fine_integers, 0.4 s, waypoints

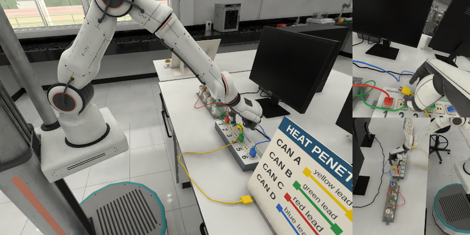R 680 -257 82, 18 25 -95, 81 -58 0, 24, tips 21 35 177, 22 98 178, 9 62 105, -14 58 93, -30 56 85. Camera 75 -687 590, 42 71 -56, 85 -53 -4
68034,-25690,8169,-26405,-13554,-4238,2413,2140,3459,17672,2163,9770,17799,921,6233,10542,-1410,5756,9336,-3036,5553,8456

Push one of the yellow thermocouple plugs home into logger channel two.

67871,-25589,8057,-26377,-13547,-4216,2415,2153,3460,17674,2157,9806,17798,914,6223,10541,-1416,5753,9339,-2956,5556,8414
